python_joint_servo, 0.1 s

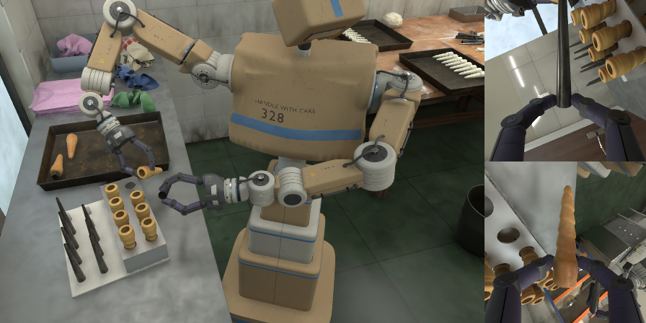R joints -2 125 -39 113 3 49 28, 307 -400 165, 23 68 -69, -37 72 59, 25, tips 0 -20 145, 0 21 146. L joints 81 -8 -102 69 8 -1 64, 444 -267 229, 23 -97 -10, 32 18 -93, 14, tips 0 14 145, 0 -17 146. Torso joints 494. Base. Camera 1025 70 863, -75 -19 -63, -24 97 0
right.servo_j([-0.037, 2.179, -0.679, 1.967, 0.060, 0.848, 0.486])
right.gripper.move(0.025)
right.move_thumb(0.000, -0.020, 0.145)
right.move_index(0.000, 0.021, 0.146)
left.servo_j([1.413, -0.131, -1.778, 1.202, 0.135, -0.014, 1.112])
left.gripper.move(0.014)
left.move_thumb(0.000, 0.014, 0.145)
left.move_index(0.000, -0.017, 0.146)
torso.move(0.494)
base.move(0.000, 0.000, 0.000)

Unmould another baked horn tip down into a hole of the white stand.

right.servo_j([0.115, 2.167, -0.883, 2.001, 0.161, 0.735, 0.407])
right.gripper.move(0.011)
right.move_thumb(0.000, -0.016, 0.144)
right.move_index(0.000, 0.014, 0.144)
left.servo_j([1.412, -0.131, -1.778, 1.202, 0.136, -0.014, 1.111])
left.gripper.move(0.000)
left.move_thumb(0.000, 0.000, 0.139)
left.move_index(0.000, 0.005, 0.137)
